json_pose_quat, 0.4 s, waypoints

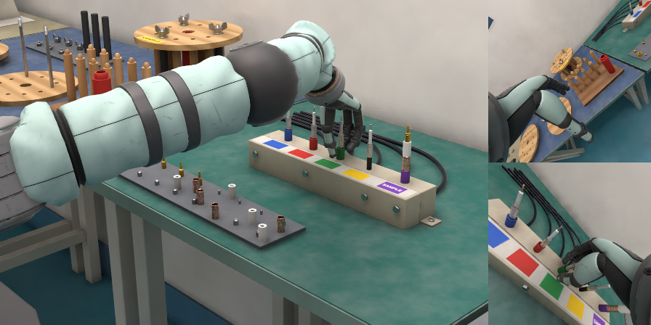R 728 -132 70, 0 0 -100, 100 -1 0, 19, tips 12 23 105, 20 55 106, 5 55 105. L 373 466 290, 0 0 -100, -100 0 0, 81, tips 13 10 103, 18 -89 104, 3 -90 105. Base. Camera -185 -946 544, 61 70 -38, 75 -66 -2
{"right": {"position": [0.728, -0.132, 0.070], "rotation": [0.001, 0.710, 0.704, 0.000], "gripper": 0.019, "thumb": [0.012, 0.023, 0.105], "index": [0.020, 0.055, 0.106], "middle": [0.005, 0.055, 0.105]}, "left": {"position": [0.373, 0.466, 0.290], "rotation": [0.001, 0.707, -0.707, 0.000], "gripper": 0.081, "thumb": [0.013, 0.010, 0.103], "index": [0.018, -0.089, 0.104], "middle": [0.003, -0.090, 0.105]}, "base": [0.000, 0.000, 0.000]}

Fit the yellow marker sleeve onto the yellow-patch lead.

{"right": {"position": [0.724, -0.127, 0.136], "rotation": [0.001, 0.701, 0.713, 0.000], "middle": [0.005, 0.056, 0.105]}}
